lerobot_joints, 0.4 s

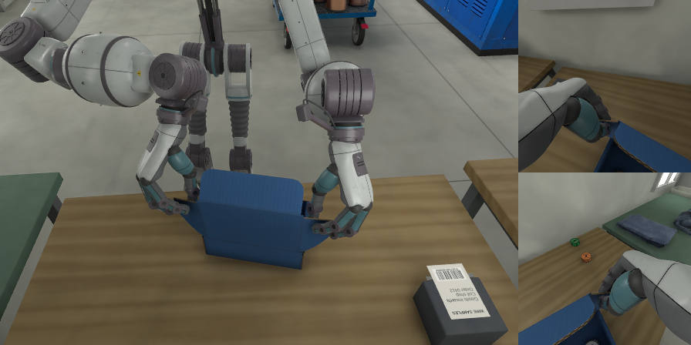R joints 74 17 -76 94 34 -95 131, 733 99 990, 18 40 -90, 59 -77 -22, 5, tips 21 44 152, 29 65 151, 6 74 154. L joints 37 22 2 97 18 -92 52, 757 371 991, 13 -42 -90, -72 -66 20, 5, tips 21 -45 153, 30 -64 152, 6 -75 155. Torso joints 553. Base. Camera 1181 303 1542, -71 -8 -70, -10 99 -1
{"right_j1.pos": 74.3, "right_j2.pos": 17.0, "right_j3.pos": -75.6, "right_j4.pos": 93.9, "right_j5.pos": 33.5, "right_j6.pos": -95.2, "right_j7.pos": 131.0, "right_grip.pos": 4, "right_thumb_x.pos": 21.3, "right_thumb_y.pos": 44.2, "right_thumb_z.pos": 152.2, "right_index_x.pos": 29.3, "right_index_y.pos": 64.9, "right_index_z.pos": 151.4, "right_middle_x.pos": 6.2, "right_middle_y.pos": 74.5, "right_middle_z.pos": 153.9, "left_j1.pos": 37.0, "left_j2.pos": 22.1, "left_j3.pos": 2.1, "left_j4.pos": 97.5, "left_j5.pos": 18.3, "left_j6.pos": -91.8, "left_j7.pos": 52.3, "left_grip.pos": 4, "left_thumb_x.pos": 21.0, "left_thumb_y.pos": -44.6, "left_thumb_z.pos": 152.7, "left_index_x.pos": 29.7, "left_index_y.pos": -64.3, "left_index_z.pos": 151.5, "left_middle_x.pos": 6.0, "left_middle_y.pos": -74.9, "left_middle_z.pos": 154.6, "t1.pos": 552.9, "forward.pos": 0.0, "left.pos": 0.0, "turn_left.pos": 0.0}

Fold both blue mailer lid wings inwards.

{"right_j1.pos": 74.2, "right_j2.pos": 12.8, "right_j3.pos": -70.9, "right_j4.pos": 86.7, "right_j5.pos": 42.3, "right_j6.pos": -103.3, "right_j7.pos": 137.2, "right_grip.pos": 0, "right_thumb_x.pos": 24.8, "right_thumb_y.pos": 67.7, "right_thumb_z.pos": 142.5, "right_index_x.pos": 29.3, "right_index_y.pos": 56.3, "right_index_z.pos": 147.4, "right_middle_x.pos": 6.2, "right_middle_y.pos": 63.3, "right_middle_z.pos": 149.8, "left_j1.pos": 42.5, "left_j2.pos": 20.2, "left_j3.pos": -0.5, "left_j4.pos": 93.0, "left_j5.pos": 11.3, "left_j6.pos": -104.8, "left_j7.pos": 61.8, "left_grip.pos": 0, "left_thumb_x.pos": 24.1, "left_thumb_y.pos": -71.2, "left_thumb_z.pos": 141.6, "left_index_x.pos": 29.6, "left_index_y.pos": -55.8, "left_index_z.pos": 147.7, "left_middle_x.pos": 6.0, "left_middle_y.pos": -62.5, "left_middle_z.pos": 149.3, "t1.pos": 553.1, "forward.pos": 0.0, "left.pos": 0.0, "turn_left.pos": 0.0}
